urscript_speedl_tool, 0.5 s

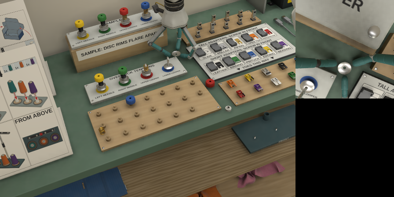R 31 759 957, 0 100 0, 96 0 27, 39, tips 0 -26 167, 22 13 167, -22 13 167. Base. Camera 732, -6 70 71, 100 9 0

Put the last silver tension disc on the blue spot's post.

speedl(in_tool([0.000, 0.000, 0.000, 0.00, 0.00, 0.00]), a=5)
rq_move(221)
set_thumb([0.000, 0.018, 0.000])
set_index([-0.014, -0.007, 0.000])
set_middle([0.014, -0.007, 0.000])
set_base([0.000, 0.000, 0.000])
